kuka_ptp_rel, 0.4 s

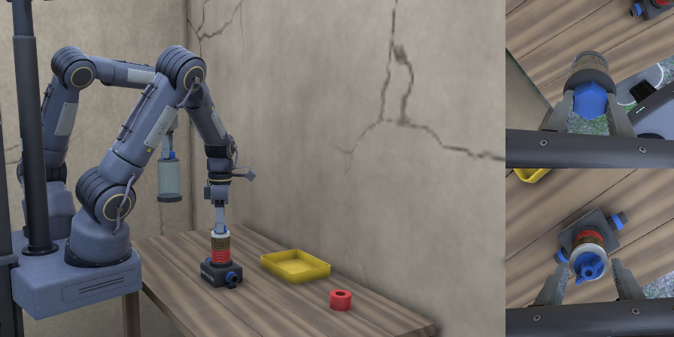R joints 0 26 9 113 -32 49 -109, 411 -184 165, -1 0 -100, -64 -77 0, 53. L joints 100 -50 92 93 30 83 126, 412 81 341, 0 0 -100, -72 -70 0, 37. Torso joints 559. Base. Camera -491 -1358 589, 65 74 -18, 75 -66 -1

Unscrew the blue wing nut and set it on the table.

R: PTP_REL {A1 -7.91, A2 -0.43, A3 -9.70, A4 0.40, A5 5.14, A6 -2.37, A7 43.90}
L: GRIP(27.4)
